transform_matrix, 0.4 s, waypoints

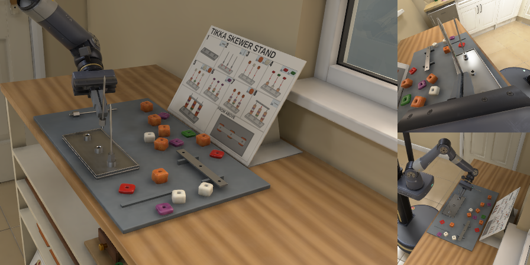R 494 13 103, -13 -83 -54, -99 15 1, 3. Base. Camera 56 -1072 585, 51 75 -42, 84 -54 6
matrix: -0.067 -0.989 -0.130 0.494 -0.539 0.146 -0.830 0.013 0.840 0.014 -0.543 0.103; gripper: 0.003
base: 0.000 0.000 0.000

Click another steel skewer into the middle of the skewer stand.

matrix: 0.032 -0.999 0.035 0.494 -0.397 -0.045 -0.916 -0.006 0.917 0.016 -0.399 0.097; gripper: 0.000
